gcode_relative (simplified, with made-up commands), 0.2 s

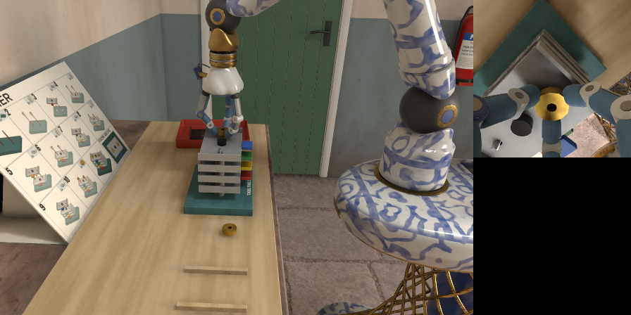R 497 -45 156, 0 0 -100, -96 -26 0, 23, tips 0 -20 146, 17 9 146, -17 9 146. Base. Camera 440 758 487, 3 -89 -45, -100 -4 2

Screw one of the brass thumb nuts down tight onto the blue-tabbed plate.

G91 G1 X-0.1 Y0.1 Z0.9 A0.1 B0.0 C-0.3 S8.5
M100 (thumb) 0.0 -2.8 2.4
M100 (index) 4.2 1.8 3.2
M100 (middle) -3.2 2.6 3.0
